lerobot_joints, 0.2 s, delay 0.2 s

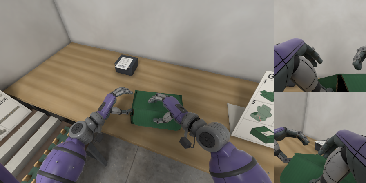R joints 25 26 -29 117 49 -36 3, 431 21 127, 15 64 -76, 78 39 49, 61, tips 15 8 124, 21 84 126, 4 84 125, -12 85 122. L joints 5 11 3 105 116 -28 -68, 458 133 117, 59 -69 -42, -69 -16 -71, 62, tips 18 -7 124, 21 -84 125, 4 -84 125, -13 -85 122. Torso joints 466. Base. Camera 144 19 571, 63 16 -76, 24 -97 0
{"right_j1.pos": 24.9, "right_j2.pos": 26.0, "right_j3.pos": -28.8, "right_j4.pos": 116.5, "right_j5.pos": 49.2, "right_j6.pos": -35.9, "right_j7.pos": 2.8, "right_grip.pos": 64, "right_thumb_x.pos": 14.7, "right_thumb_y.pos": 8.3, "right_thumb_z.pos": 123.8, "right_index_x.pos": 20.7, "right_index_y.pos": 84.4, "right_index_z.pos": 125.6, "right_middle_x.pos": 4.0, "right_middle_y.pos": 84.3, "right_middle_z.pos": 125.2, "right_ring_x.pos": -12.2, "right_ring_y.pos": 84.6, "right_ring_z.pos": 121.7, "left_j1.pos": 4.7, "left_j2.pos": 11.2, "left_j3.pos": 3.2, "left_j4.pos": 105.2, "left_j5.pos": 115.7, "left_j6.pos": -28.2, "left_j7.pos": -68.1, "left_grip.pos": 65, "left_thumb_x.pos": 18.4, "left_thumb_y.pos": -7.0, "left_thumb_z.pos": 123.6, "left_index_x.pos": 21.1, "left_index_y.pos": -84.0, "left_index_z.pos": 125.5, "left_middle_x.pos": 3.9, "left_middle_y.pos": -84.0, "left_middle_z.pos": 125.1, "left_ring_x.pos": -12.9, "left_ring_y.pos": -85.0, "left_ring_z.pos": 122.0, "t1.pos": 466.3, "forward.pos": 0.0, "left.pos": 0.0, "turn_left.pos": 0.0}

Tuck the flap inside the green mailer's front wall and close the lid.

{"right_j1.pos": 24.3, "right_j2.pos": 29.3, "right_j3.pos": -28.0, "right_j4.pos": 123.3, "right_j5.pos": 50.7, "right_j6.pos": -33.3, "right_j7.pos": -0.1, "right_grip.pos": 63, "right_thumb_x.pos": 14.2, "right_thumb_y.pos": 8.7, "right_thumb_z.pos": 124.7, "right_index_x.pos": 20.7, "right_index_y.pos": 84.6, "right_index_z.pos": 125.6, "right_middle_x.pos": 4.2, "right_middle_y.pos": 84.1, "right_middle_z.pos": 125.2, "right_ring_x.pos": -12.2, "right_ring_y.pos": 84.3, "right_ring_z.pos": 121.6, "left_j1.pos": 1.6, "left_j2.pos": 2.0, "left_j3.pos": 5.0, "left_j4.pos": 104.8, "left_j5.pos": 123.1, "left_j6.pos": -21.5, "left_j7.pos": -73.1, "left_grip.pos": 72, "left_thumb_x.pos": 10.5, "left_thumb_y.pos": -1.2, "left_thumb_z.pos": 121.3, "left_index_x.pos": 21.0, "left_index_y.pos": -83.9, "left_index_z.pos": 125.5, "left_middle_x.pos": 3.9, "left_middle_y.pos": -84.2, "left_middle_z.pos": 125.2, "left_ring_x.pos": -12.8, "left_ring_y.pos": -85.1, "left_ring_z.pos": 122.0, "t1.pos": 466.3, "forward.pos": 0.1, "left.pos": 0.2, "turn_left.pos": 0.0}
